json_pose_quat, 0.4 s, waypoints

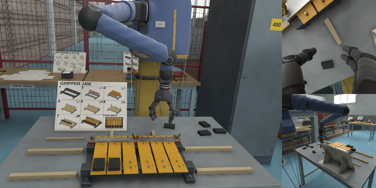R 584 -113 108, 0 0 -100, -64 -77 0, 78, tips 0 -51 177, 15 49 178, -15 50 178. Base. Camera 1699 -451 607, -94 17 -30, 17 98 5
{"arm": {"position": [0.584, -0.113, 0.108], "rotation": [0.001, -0.940, 0.340, -0.002], "gripper": 0.078, "thumb": [0.000, -0.051, 0.177], "index": [0.015, 0.049, 0.178], "middle": [-0.015, 0.050, 0.178]}, "base": [0.000, 0.000, 0.000]}

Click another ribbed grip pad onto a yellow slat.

{"arm": {"position": [0.490, -0.034, 0.060], "rotation": [0.003, -0.978, 0.206, -0.001], "gripper": 0.079, "thumb": [0.000, -0.051, 0.176], "index": [0.015, 0.050, 0.178], "middle": [-0.015, 0.051, 0.178]}}
